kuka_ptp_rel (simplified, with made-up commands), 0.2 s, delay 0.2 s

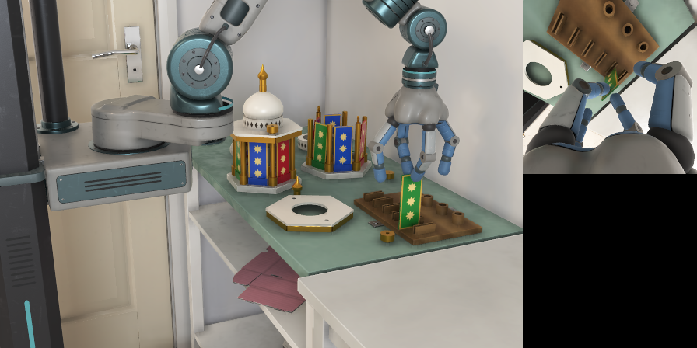R joints 48 -29 26 106 0 49 75, 531 -253 889, -1 0 -100, -8 -100 0, 8, tips 0 -14 158, 64 0 158, 0 13 158, -64 0 157. Torso joints 583. Base. Camera -173 -1286 1304, 34 88 -33, 93 -37 -1

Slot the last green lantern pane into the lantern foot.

PTP_REL {A1 0.01, A2 0.08, A3 0.01, A4 0.04, A5 -0.04, A6 -0.07, A7 -0.06}
GRIP(8.2)
